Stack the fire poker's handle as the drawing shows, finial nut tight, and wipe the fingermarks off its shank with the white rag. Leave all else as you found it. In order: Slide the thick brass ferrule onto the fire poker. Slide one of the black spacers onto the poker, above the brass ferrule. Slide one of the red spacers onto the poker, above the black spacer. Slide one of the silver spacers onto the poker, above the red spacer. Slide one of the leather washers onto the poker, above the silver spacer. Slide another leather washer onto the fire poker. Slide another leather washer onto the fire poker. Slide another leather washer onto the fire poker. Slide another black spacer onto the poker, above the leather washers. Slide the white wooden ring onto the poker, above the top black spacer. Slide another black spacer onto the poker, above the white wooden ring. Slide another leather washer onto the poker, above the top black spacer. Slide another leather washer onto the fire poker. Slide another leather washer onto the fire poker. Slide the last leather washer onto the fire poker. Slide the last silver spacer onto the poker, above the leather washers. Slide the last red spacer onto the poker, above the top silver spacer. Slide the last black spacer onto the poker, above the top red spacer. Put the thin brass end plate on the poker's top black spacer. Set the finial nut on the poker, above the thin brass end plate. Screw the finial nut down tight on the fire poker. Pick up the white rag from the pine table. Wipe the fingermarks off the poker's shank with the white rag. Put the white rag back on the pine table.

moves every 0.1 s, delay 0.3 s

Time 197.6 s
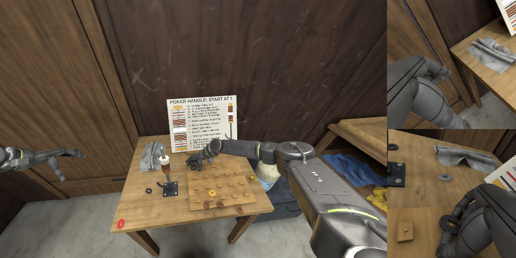C539 R499651354481593469412498548014t514520590i514557591m506537562r492534555l482533550e577579312 L385604325534594498494500400081t513510603i518411604m503410605r489410602l476412586e370551229

Rm500500497
R501497499r500500498l501500498
R501494499t500504499i501494498m500500497r500500498l501500498
R500486498500502500500t500505498r499500498
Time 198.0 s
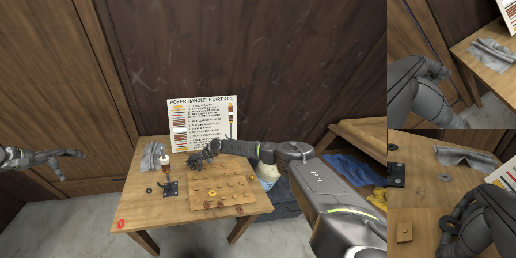C539 R499651354481593469412498548014t514520590i515555591m506537561r492534554l482533550e577579312 L385604325534594498494500400081t513510603i518411604m503410605r489410602l476412586e371551229

R499477496500504500500t500504498m500500497r499500498l500500498
R497466492501508500500t500503499i500496499r500500498l500500498e512468504
R494457487500512500500t500502499m500500498
R492450483500517500500i501496499r500501498l500501499
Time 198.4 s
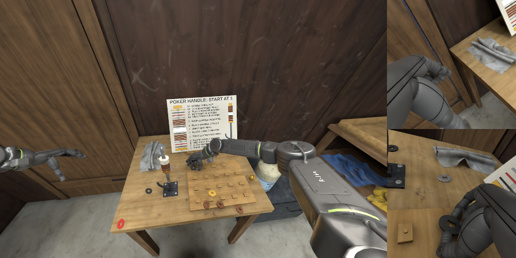C539 R499650354481593469412498548013t514521591i515555591m506537558r492534552l483533547e578578312 L385604325534594498494500400081t513510603i518411604m503410605r489410602l476412586e370551229

R490445479500521500500t500503498i501495498l500501499e503427504 Le500499502
R490443476499522500500t500504498i501494497m500501499e502429500
R489443474499522501500i501493497m500501498r500501499l500501499e507451495
R488442474499523501500t500504498l500501499e514473491
